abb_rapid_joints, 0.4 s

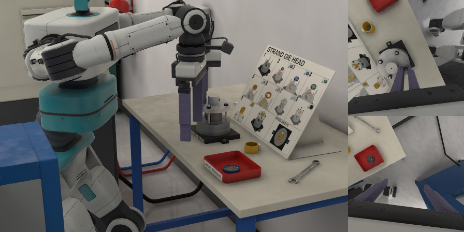R joints 111 57 -94 89 -79 103 -147, 479 -345 225, 0 0 -100, 0 -100 0, 128. L joints 94 51 -89 118 95 -93 -7, 392 201 120, 0 0 -100, -96 -27 0, 12. Torso joints 282. Base. Camera 762 -1642 706, -23 92 -32, 97 24 -2
T_ROB_R: MoveAbsJ [110.8,56.7,-94.4,89.2,-78.6,103.1,-146.5], vmax, fine, tool0;
T_ROB_R: g_MoveTo 128.0;
T_ROB_L: MoveAbsJ [94.2,51.2,-88.7,118.5,94.6,-92.7,-6.9], vmax, fine, tool0;
T_ROB_L: g_MoveTo 12.3;
Set_torso [282.4];
Set_base [0.0,0.0,0.0];

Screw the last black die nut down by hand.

T_ROB_L: MoveAbsJ [93.0,51.4,-87.5,118.6,94.1,-93.3,-60.4], vmax, fine, tool0;
T_ROB_L: g_MoveTo 0.3;
Set_base [0.1,-0.1,0.0];
